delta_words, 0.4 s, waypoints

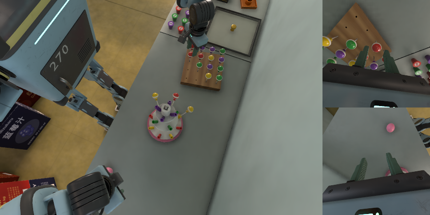R -154 600 -60, 0 100 -1, -62 0 78, 50. L 139 683 513, -1 100 -1, -45 1 89, 38. Base. Camera 1609, -1 95 32, 100 1 0

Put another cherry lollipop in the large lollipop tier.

R right 0 tipaway 0 L right 1 down 1 away 2 tipaway 1 B500500500
